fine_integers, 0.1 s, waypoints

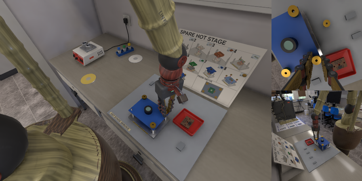R 329 352 110, 0 0 -100, 78 63 0, 22. Base. Camera 335 0 615, -25 64 -73, 96 25 -10
32946,35179,10971,-13594,-28322,-23,2249,0,0,0

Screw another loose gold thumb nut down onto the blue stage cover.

32944,35170,11007,-20254,-24018,0,1874,43,-43,-1
